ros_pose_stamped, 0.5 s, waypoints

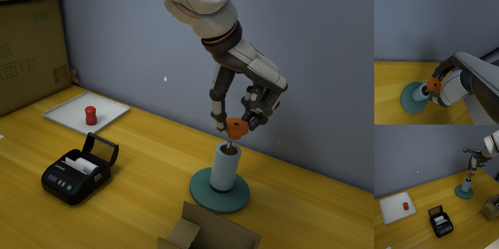R 703 -1 956, 0 0 -100, 94 -35 0, 45, tips 22 35 176, 33 101 178, 9 102 178, -15 61 80, -32 59 73. Camera 260 -281 1262, 61 58 -54, 73 -68 10
pose: {position: {x: 0.7033, y: -0.0009, z: 0.9563}, orientation: {x: -0.821, y: -0.571, z: -0.003, w: 0.001}}
gripper: {position: 0.0450}
thumb: {thumb_x: 0.0217, thumb_y: 0.0352, thumb_z: 0.1761}
index: {index_x: 0.0334, index_y: 0.1011, index_z: 0.1781}
middle: {middle_x: 0.0085, middle_y: 0.1020, middle_z: 0.1775}
ring: {ring_x: -0.0146, ring_y: 0.0610, ring_z: 0.0795}
little: {little_x: -0.0315, little_y: 0.0590, little_z: 0.0726}

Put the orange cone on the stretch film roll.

pose: {position: {x: 0.6991, y: 0.0007, z: 0.9405}, orientation: {x: -0.821, y: -0.571, z: 0.001, w: 0.004}}
gripper: {position: 0.0305}
thumb: {thumb_x: 0.0241, thumb_y: 0.0640, thumb_z: 0.1681}
index: {index_x: 0.0315, index_y: 0.0859, index_z: 0.1749}
middle: {middle_x: 0.0085, middle_y: 0.0866, middle_z: 0.1730}
ring: {ring_x: -0.0141, ring_y: 0.0608, ring_z: 0.0791}
little: {little_x: -0.0305, little_y: 0.0590, little_z: 0.0732}
